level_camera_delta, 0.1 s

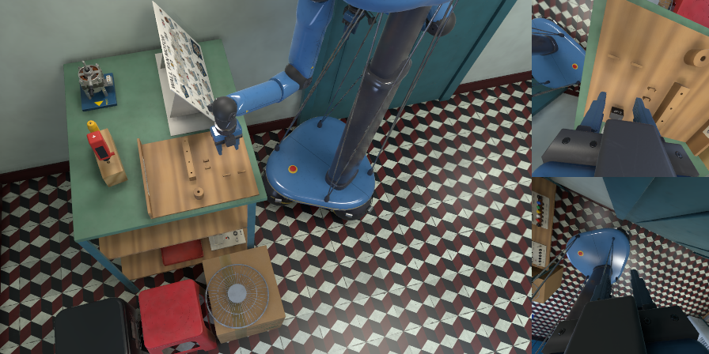R 403 1281 1350, 0 100 0, 67 0 74, 37. L -82 1257 762, 0 100 0, -92 0 -39, 50. Base. Camera 1356, 4 89 46, 100 -4 0

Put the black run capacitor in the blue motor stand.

R500500500 L500500500500500500500 B499499467
